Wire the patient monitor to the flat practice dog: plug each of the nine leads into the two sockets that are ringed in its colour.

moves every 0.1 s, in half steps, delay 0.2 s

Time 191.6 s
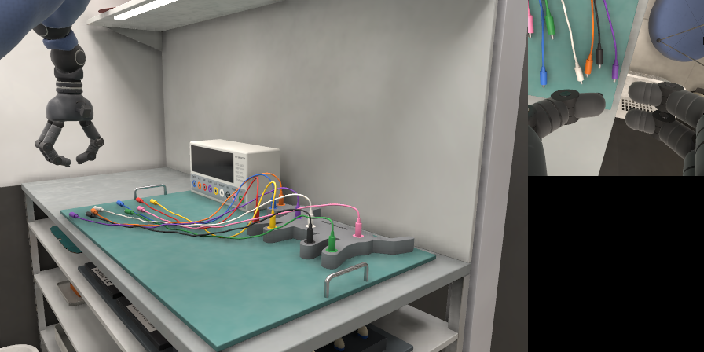C511 R378547520493600506432500427020t500478658i515521660m485521660e448420434

R494546504
R494566504e509530542
R494582504500498498500e507538552
R494590504e509546558
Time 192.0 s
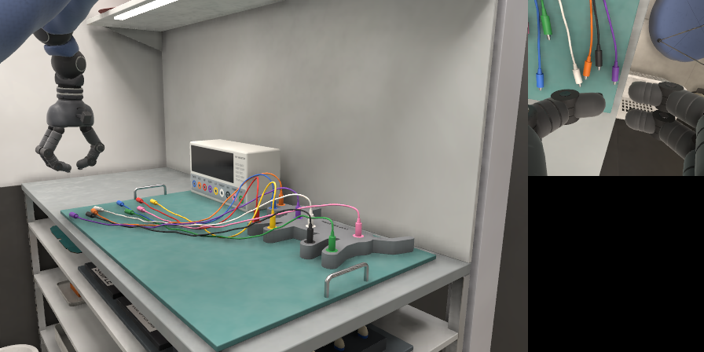C511 R377554520493600506432499427020t500478658i515521660m485521660e450424440

R494582504e511546552
R494564502e511536540
R496540500
R496522498
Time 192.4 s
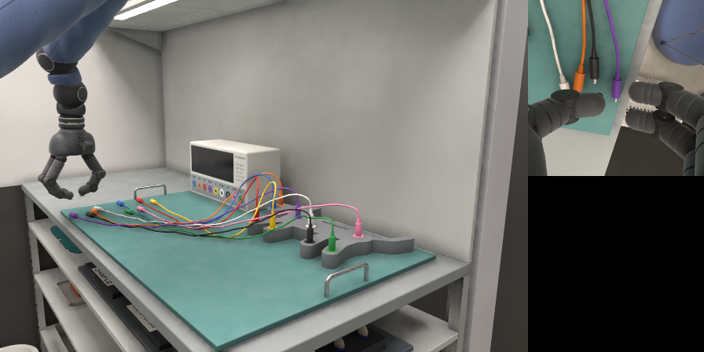C511 R377572521494600505433500426020t500478658i515521660m485521660e450432451

hold
hold
R498498500
hold
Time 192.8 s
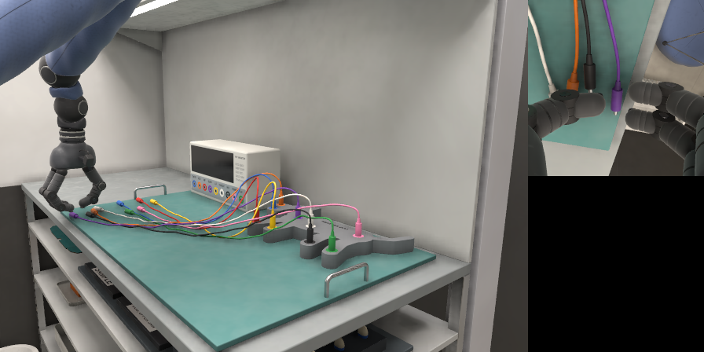C511 R377577521494600506433500426020t500478658i515521660m485521660e451434452

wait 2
R496498498500514500500
R494500498500528500500
R482508508500532500500
R472514520500528500500
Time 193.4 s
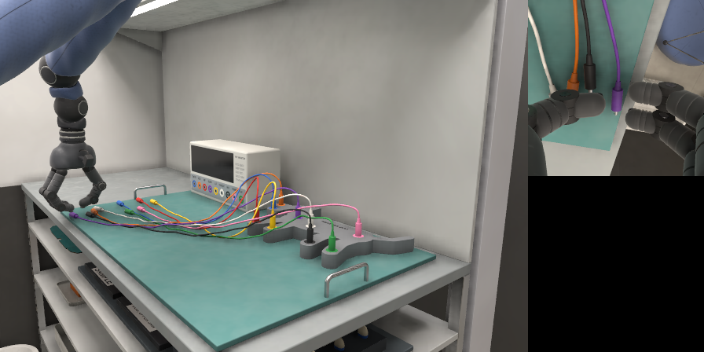C511 R377577521494600506428500431020t500478658i515521660m485521660e452435453

R472518522500516498500e479512538
R480518514500506498500e484510528
R496514498e502510510
R510508486e518508492
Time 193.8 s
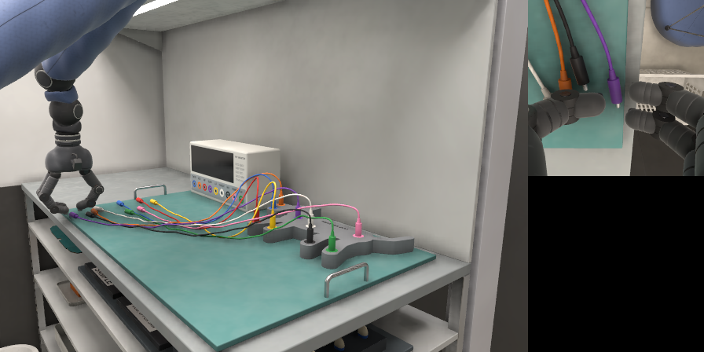C511 R372580525496600506418500443020t500478658i515521660m485521660e447437460

R520502478e524506480
R522500478e524504476
R518500488e518506482
R512502502t500499501e512508494
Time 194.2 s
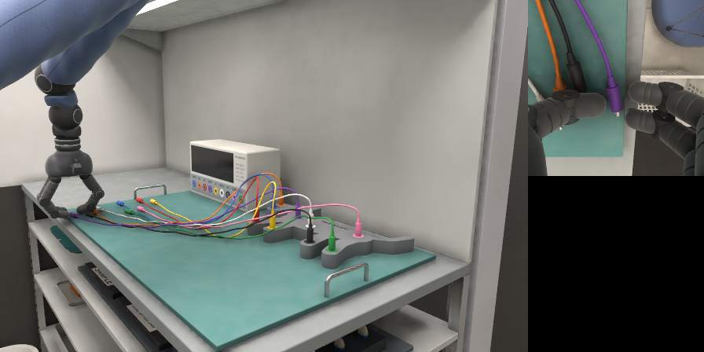C511 R375582522496600507417501443020t500479658i515521660m485521660e451438457

R504504506e508508500
R500506502e506508504
Re506510504
R498506500498500502500t500498502
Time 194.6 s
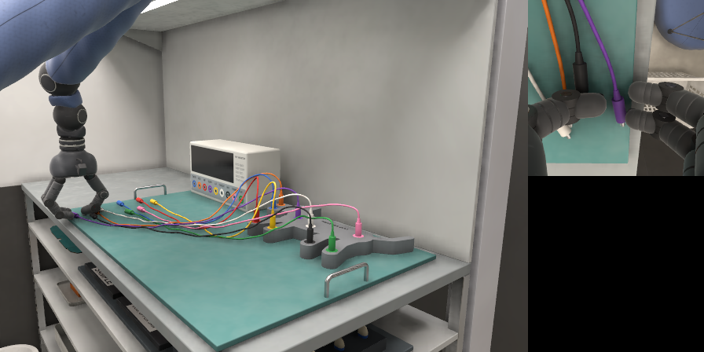C511 R377582522496600507417501444019t500479658i515521660m485521660e451438456

Rt500497502
hold
hold
hold
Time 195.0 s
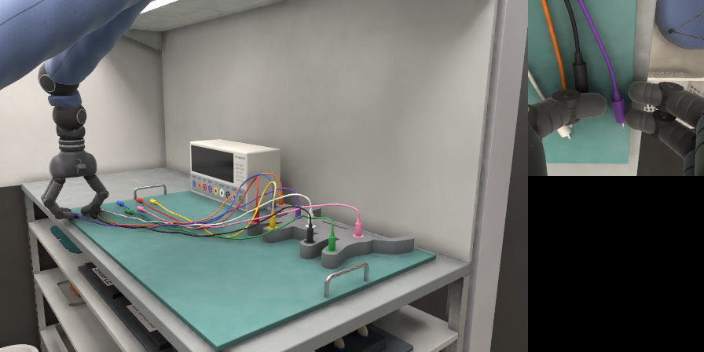C511 R377582522496600507417501444019t500479658i515521660m485521660e452438456

R498506500498500500500t500496502
R500506500500500494500t500496503
R498504500500500488500
R498502500500500490500
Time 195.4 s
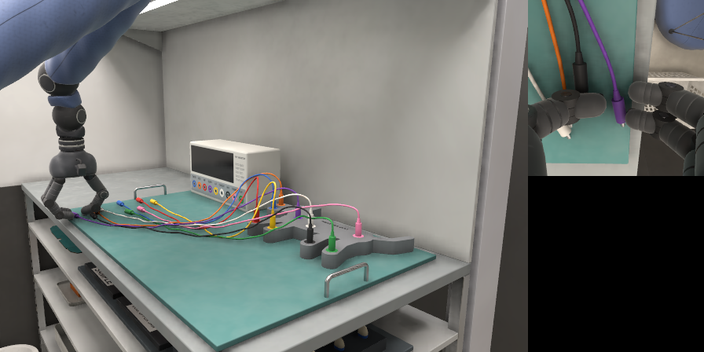C511 R377582522498600508417502444020t500478658i515521660m485521660e450437457

hold
Rt500499501
hold
Rt500500501
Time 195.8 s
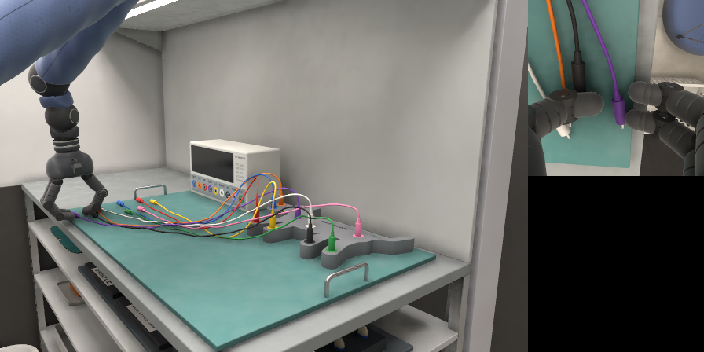C511 R378582522503600508418508444022t500476660i515521660m485521660e446435460

hold
Rt500501500
Rt500506499i500496500m500495500
hold
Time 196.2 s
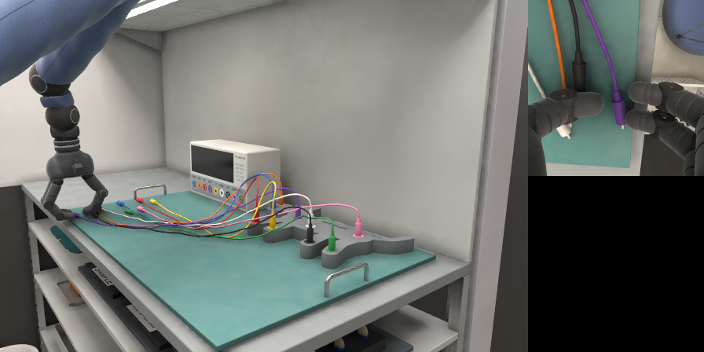C511 R378582522503600508418507444022t500477660i515521660m485521660e446435460

Rt500505499i500496500m500495500
Rt500504499i500495500m500502500
Rt500503500
Rt500498500i500496500
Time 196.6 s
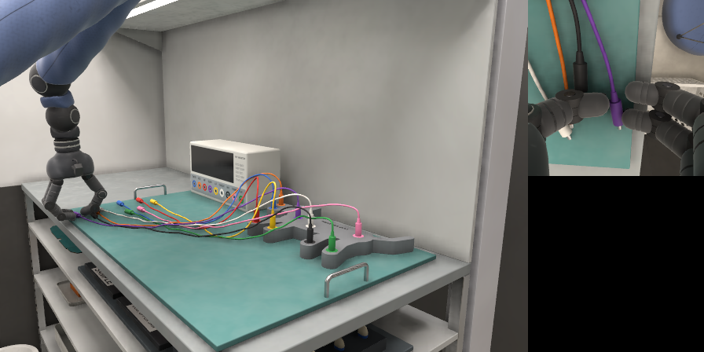C511 R378583522503600508418507444012t500483659i515517660m485516660e446435460

Ri500495500
hold
Ri500495500
Rt500501500i500499500
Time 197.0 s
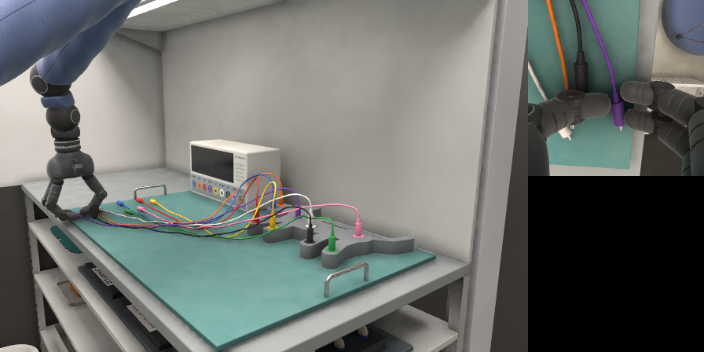C511 R378583522503600508418507444011t500482658i515512660m485520660e446436460

Rt500507497i500496498m500495498
Rt500514493i500491495m500489495
Rt500519488i500486491m500484492
Rt500517490
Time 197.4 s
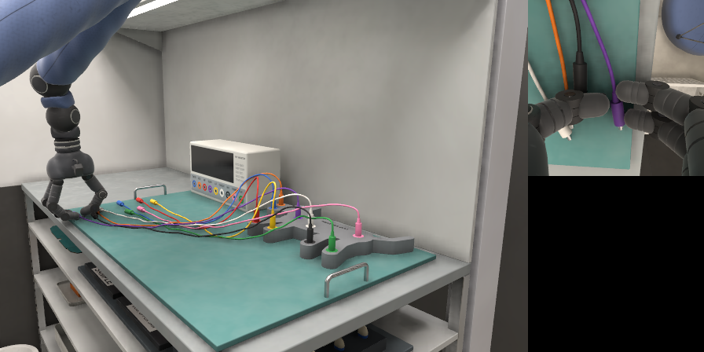C511 R378583522503600508418507444005t500485657i515508659m485518659e446436460

Ri500485491m500486493
Rt500517489m500486493
Rt500517489i500484491m500486493
hold
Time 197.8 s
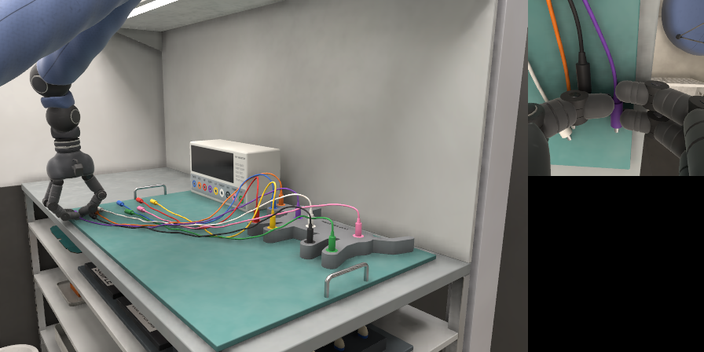C511 R378583522503600508418507444002t500487658i515509660m485515658e446436460

hold
Rt500518488i500483490m500486493
hold
hold
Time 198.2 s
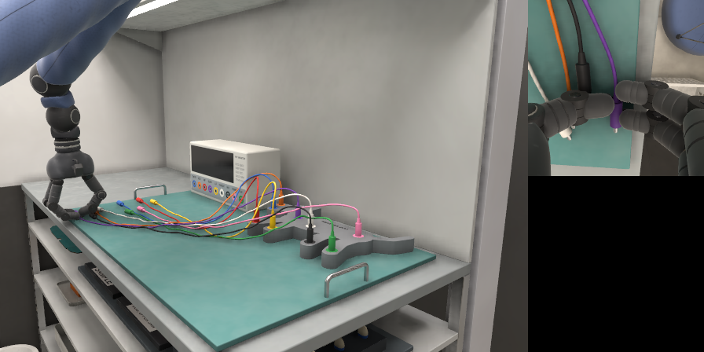C511 R378583522503600508418507444002t500487658i515508660m485514659e446436460

hold
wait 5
R498492500
R500484500500502500500
R510468508500508500500e502484480
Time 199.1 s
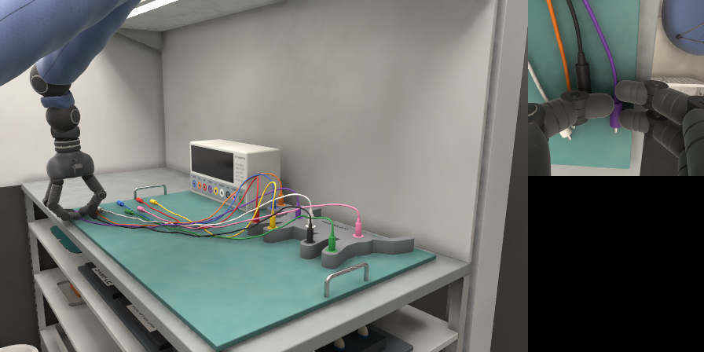C511 R378583522503600508418507444002t500487658i515508660m485514659e446435459

R526456518500518500500e508482470
R553452533500532500500e519490464
R577456545500546502500e527500464
R597466558500558502500e534512471
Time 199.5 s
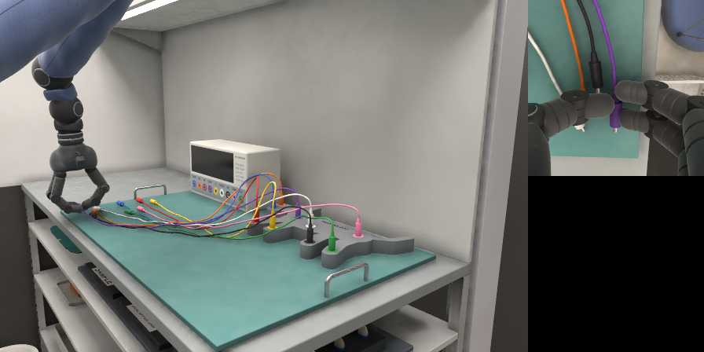C511 R382576524503600508413507451002t500487658i515508660m485514659e448432453

R607480566500564502500e534524485
R615494570500566502500e532534497
R617502572500566502500e530538506
R617506570502566500500e526542514
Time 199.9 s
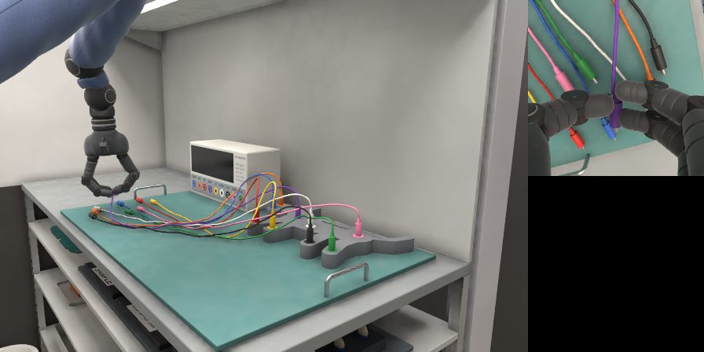C511 R404570537503600506400504492002t500487658i515508660m485514659e455436449

R615506570502566500500e522542518
R611508568502566500500e518544526
R599512562502564500500e516548530
R579514553502560500500e513546532
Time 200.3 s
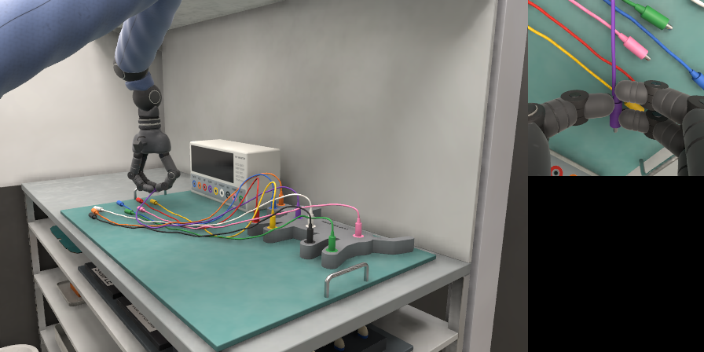C511 R429571552503600504408501539002t500487658i515508660m485514659e460444452

R559516543502552500500
R534512529502536498500
R516508518502522498500
R504502506500510498500
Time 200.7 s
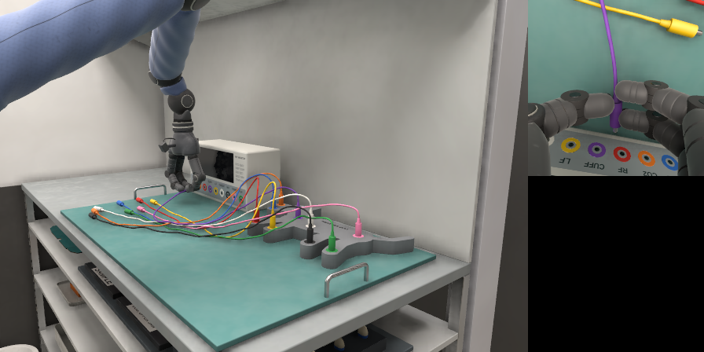C511 R446575562503600503431500573002t500487658i515508660m485514659e462452457

hold
hold
hold
hold
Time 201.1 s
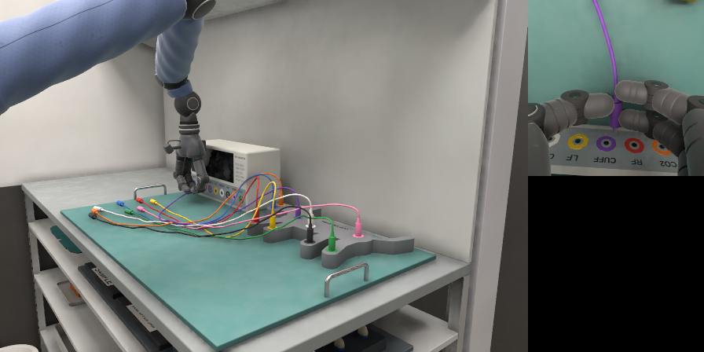C511 R447576563503600502437500577002t500487658i515508660m485514659e462453458

hold
R496496502
hold
hold
hold
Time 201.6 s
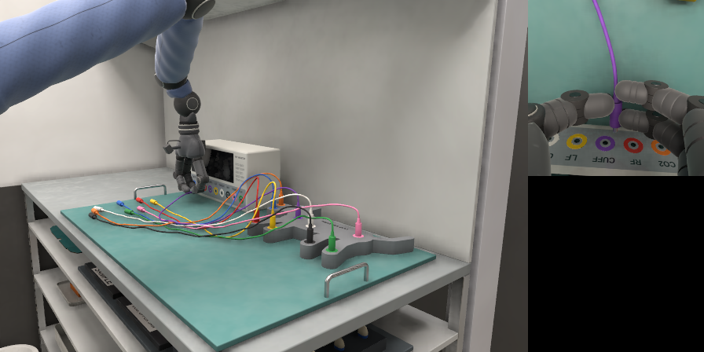C511 R447576564503600502436500577002t500487658i515508660m485514659e462453459

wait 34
R506496498500502502500
R514496498498504504500
R516496500498506504500
R514496504498504502500
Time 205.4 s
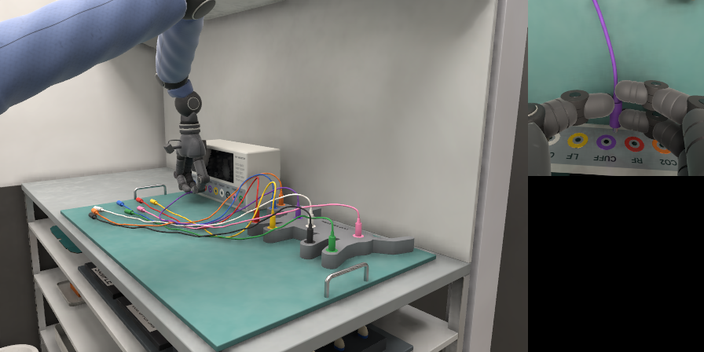C511 R449575563502600502437500578002t500487658i515508660m485514659e463454458

R512496506
R510496508
R510494508
R510494510
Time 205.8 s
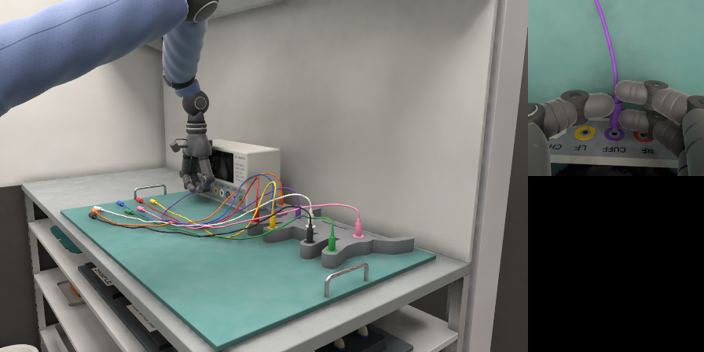C511 R452575565501600501439500579002t500487658i515508660m485514659e463455459

R512492512t500519487m500485492
R514490512
R512492510
hold
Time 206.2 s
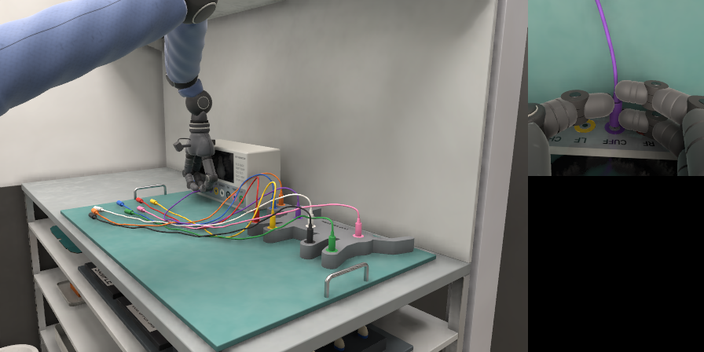C511 R453575566501600501439500579002t500487659i515508661m485514660e462455460

R504494504
hold
R500494500
hold
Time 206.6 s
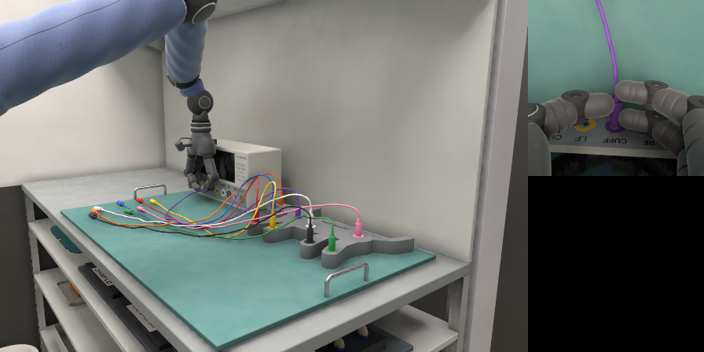C511 R454575567501600501439500579002t500487659i515508661m485514660e462455460

hold
R494496496
R490496494
R484496490e498498500
R480498486
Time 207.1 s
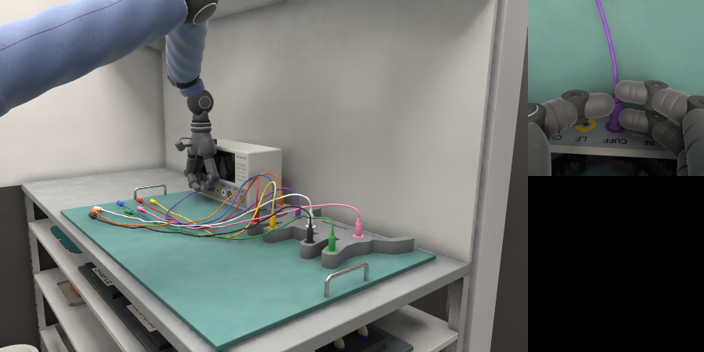C511 R454575566501600501439500579002t500487659i515509661m485514660e462455460

R480498484
R480500484
R484500490
R488500492
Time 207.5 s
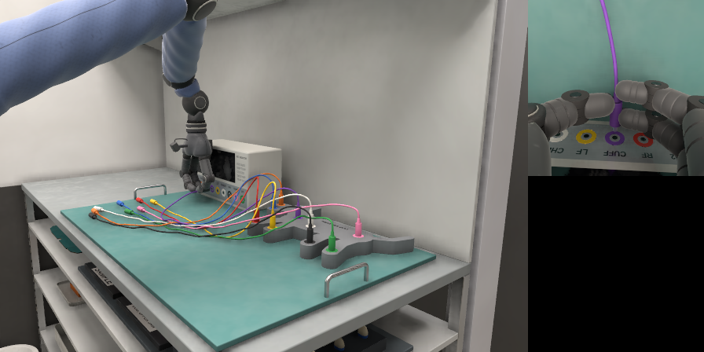C511 R450575563501600501439500579002t500487659i515509661m485514660e463454458

R492498496
hold
hold
hold
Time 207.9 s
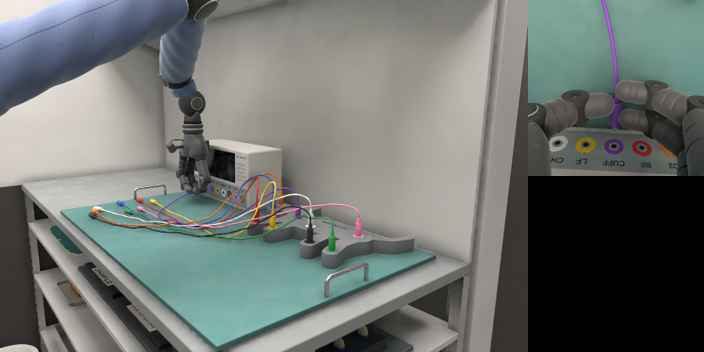C511 R449575562501600501439500579002t500487659i515509661m485514660e463454457

hold
hold
Rt500520486i500482489m500484491
hold
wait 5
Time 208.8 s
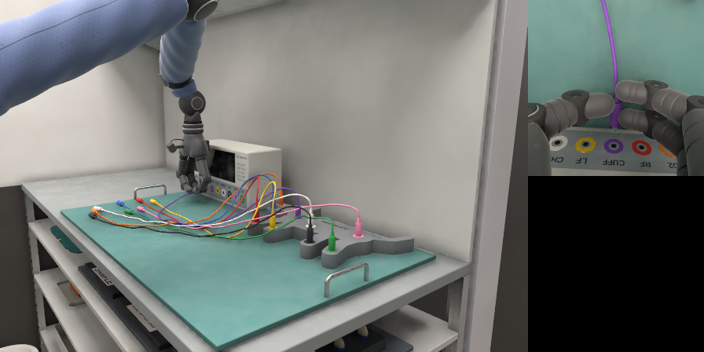C511 R449575562501600501439500579001t500487659i515508661m485514660e463454457

hold
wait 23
R502496504500502500500
R508496508502504498500
R512498512
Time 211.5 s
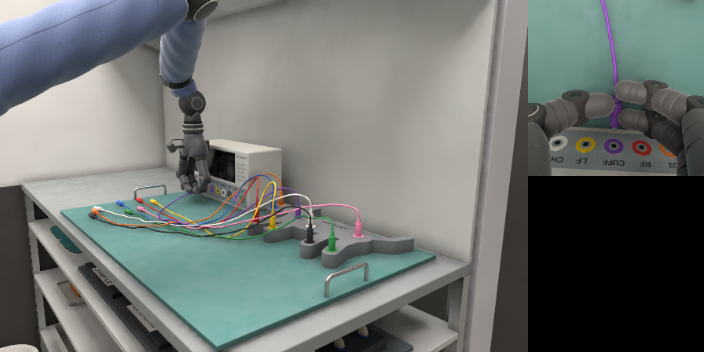C511 R449575563501600501439500579001t500487659i515508661m485514660e463454458

R512498512
R510498512
R510496510
R508494508
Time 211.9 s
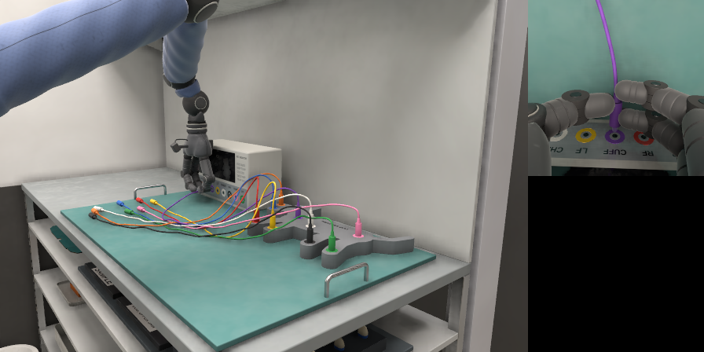C511 R453575565502600502440500580001t500487659i515508661m485514660e463455459

R510492510
R514490512e492500512
R518490514
R516490514
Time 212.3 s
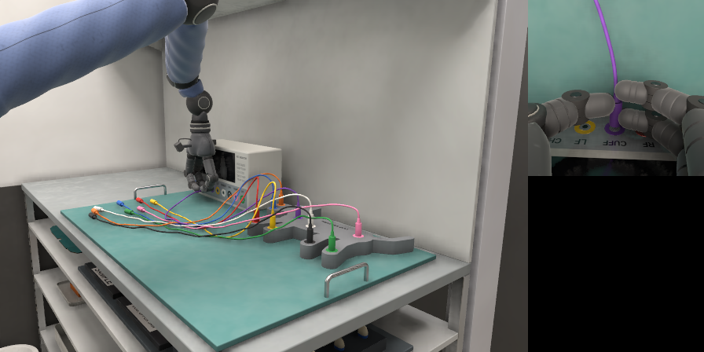C511 R454575567501600501440500580001t500487659i515508661m485514660e462455460

hold
R508494506
R504494502
hold
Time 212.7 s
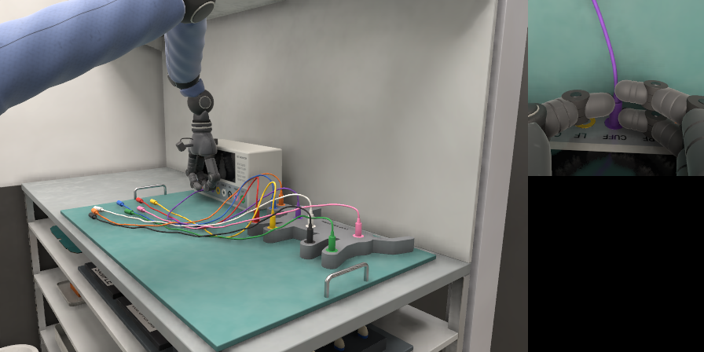C511 R455575568502600502440500580001t500487660i515508661m485514661e462455461

hold
R496496498500500500500
hold
hold
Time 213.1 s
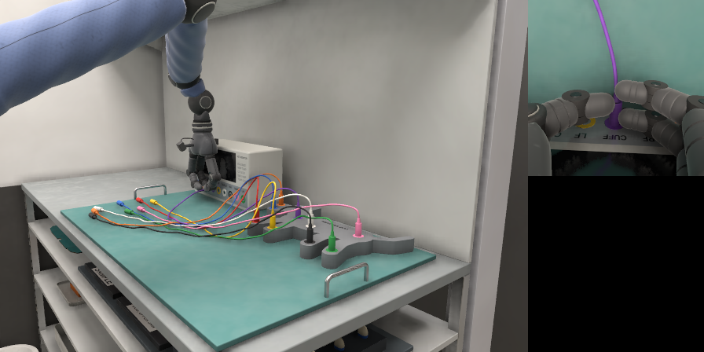C511 R456575568503600502440500580001t500487660i515508661m485514661e462455460

hold
R496496500500500500500
hold
hold
hold
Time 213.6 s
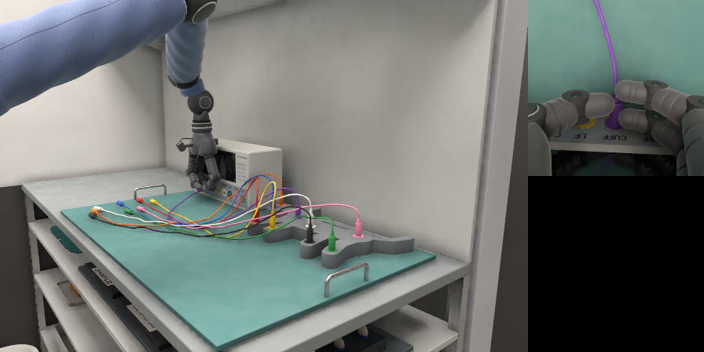C511 R455575568503600502440500580001t500487660i515508661m485514661e462455460

Ri500481489
R500496500t500517487i500485490m500486491
R500496502t500506494i500496495m500495495
R502496502t500494499i500509498m500504498
R502496502498500502500t500491501i500512500m500507500
Rt500490501i500513500m500508501
Rt500494500i500507501m500505501
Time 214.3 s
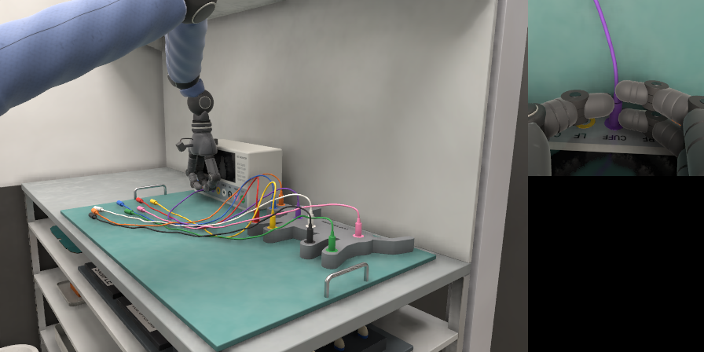C511 R456575568503600503440500580006t500485658i515512659m485515659e462455461

R500496500t500498499m500502500
Rt500501499
Rt500501500
R498498500i500499500
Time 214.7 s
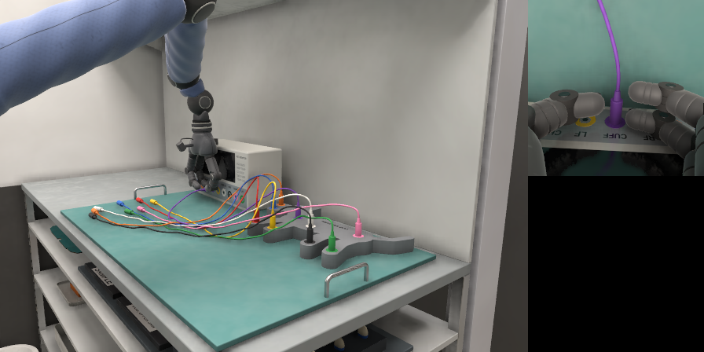C511 R456575568503600503440500580021t500478658i515521660m485521660e462455460

R498494498
R498488498
R492478494498496502500
R482468488500488502500
R466462479500472502500
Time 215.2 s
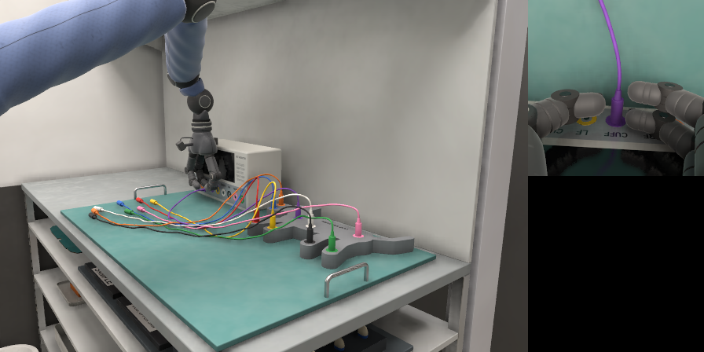C511 R455573568503600502439500579020t500478659i515520660m485521660e461454460

R452462473500456502500e490466480
R434472473500442500500e486464482
R420484477502434500500e484468490
R412496485502432502500e482476500
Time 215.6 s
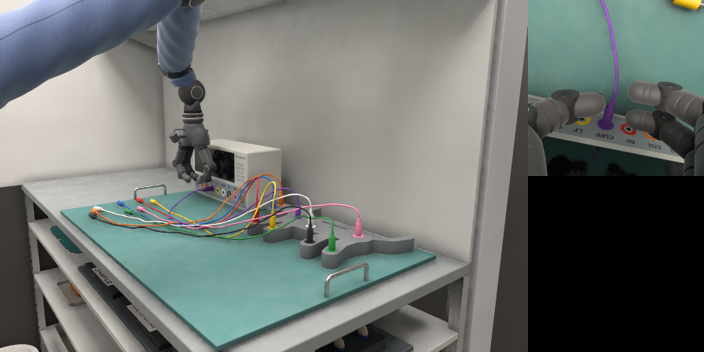C511 R446566563502600504418499558020t500478659i515520660m485521660e460446455

R408502493502430502500
R406510498502428500500
R404510500502428500500
R412512499502430502500e470488522
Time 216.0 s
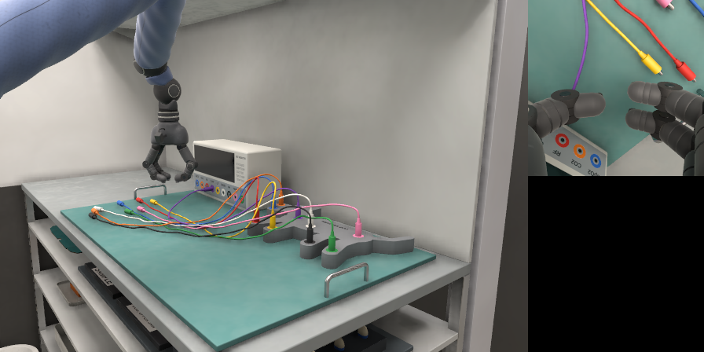C511 R427567561500600506401499510020t500478659i515520660m485521660e455441456

R424516497502430502500
R442524497502436502500
R460530499502442502500
R480528500502456502500e494506514
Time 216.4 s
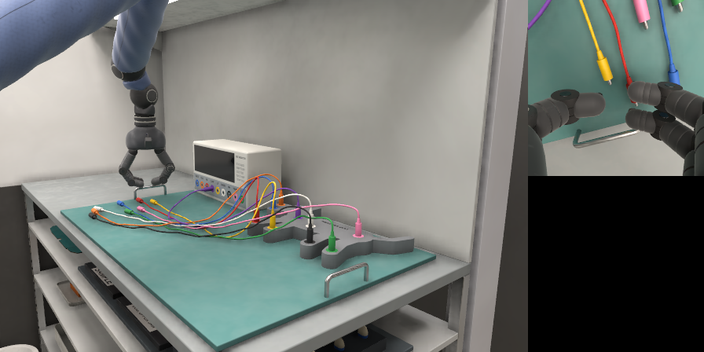C511 R411571561497600506408500460020t500478659i515520660m485521660e448438460

R492518500502470500500e496504510
R496508498502484500500e500506506
hold
hold
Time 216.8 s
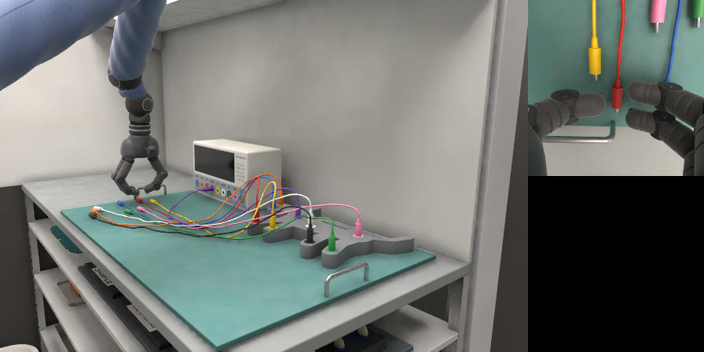C511 R408576561495600506421500439020t500478659i515520660m485521660e447438462

R498498500500500500500
hold
R498500500
R500510496
R500520494
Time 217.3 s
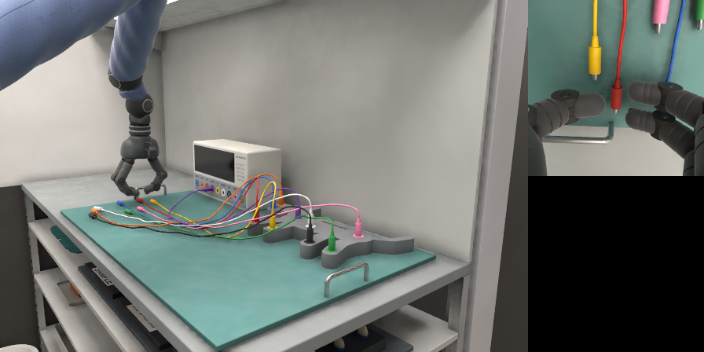C511 R408576561495600506421500439020t500478659i515520660m485521660e447439462

R498526496
R498522500
R498516500
R498512500
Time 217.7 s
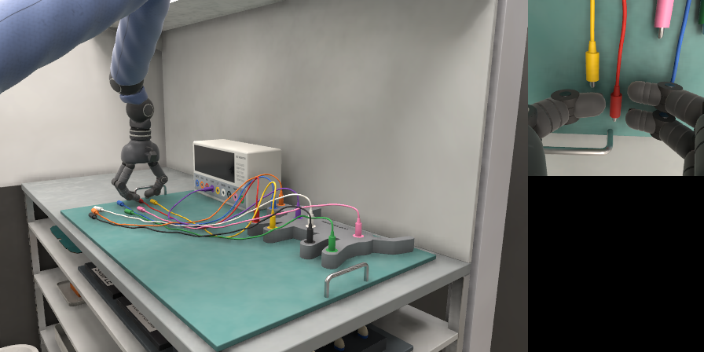C511 R409581560495600506421500439020t500478659i515520660m485521660e449442464

hold
hold
Ri500501501
hold
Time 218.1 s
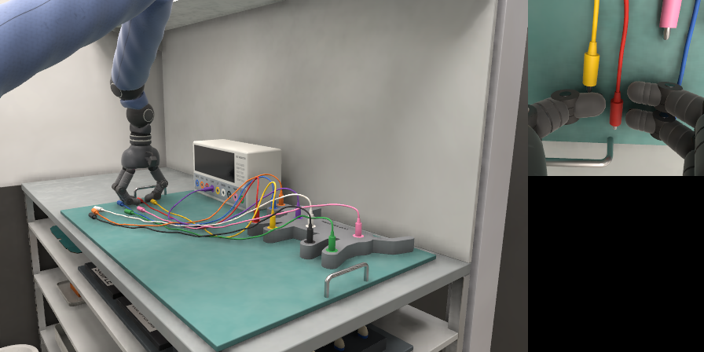C511 R409583560495600506421500439020t500478659i515520659m485521660e449443464

hold
hold
Rt500503500i500498501m500497500
Rt500505500i500496501m500495500
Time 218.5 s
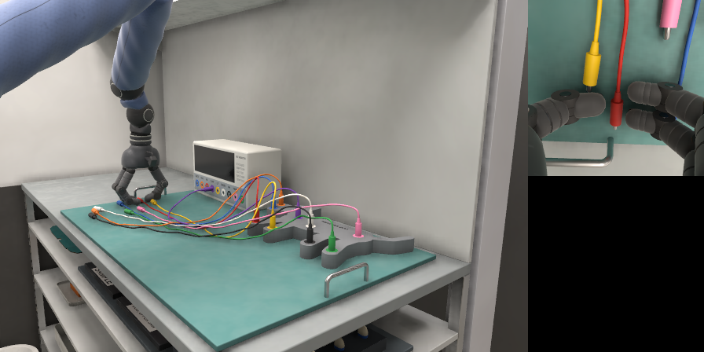C511 R409583560495600506421500439020t500478659i515520659m485521660e449443464

hold
Rt500504500i500496501m500495500
Rt500503500i500495500m500495500
Rt500503500m500495500
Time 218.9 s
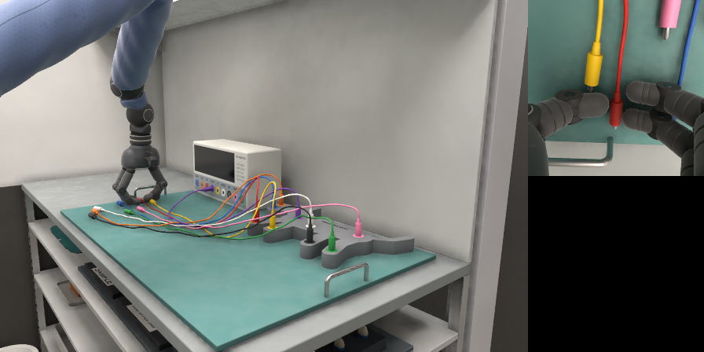C511 R409583560495600506421500439012t500483659i515518660m485517660e449443464

Rt500498500i500495500m500500499
Ri500496501m500501500
Ri500496501
Ri500496501
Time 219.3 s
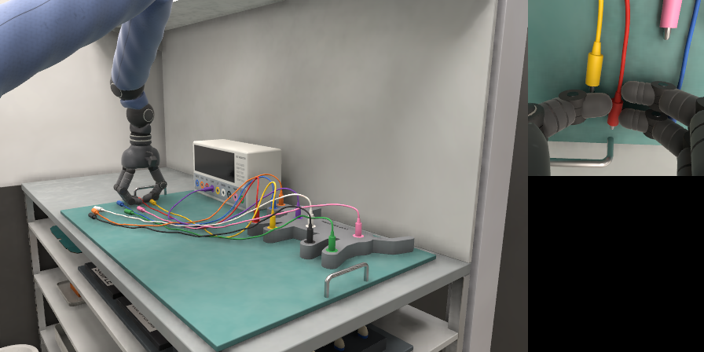C511 R409583560495600506421500439007t500484659i515513659m485514660e449443464

Ri500495500
Ri500495500
Ri500499500
Rt500507497i500496498m500495498
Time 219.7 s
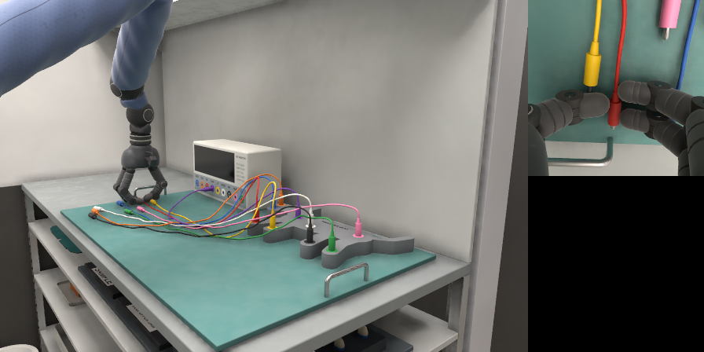C511 R409583560495600506421500439008t500482659i515510660m485515660e449443464

Rt500514492i500491494m500489494
Rt500520488i500486491m500484491
Ri500485492
Rt500516490i500486492m500486492
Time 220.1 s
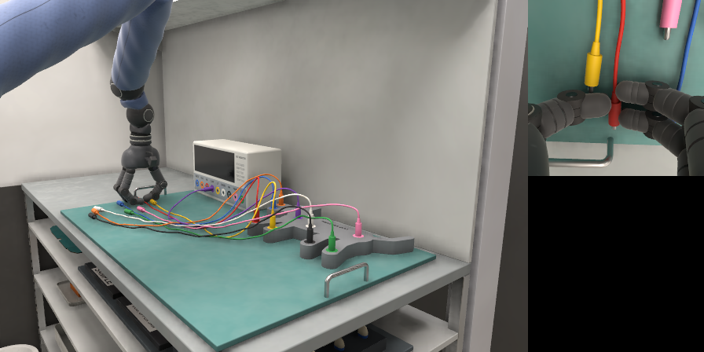C511 R409583560495600506421500439003t500485657i515509659m485513659e449443464

Rt500517490
Rt500517489i500485492m500485492
hold
hold
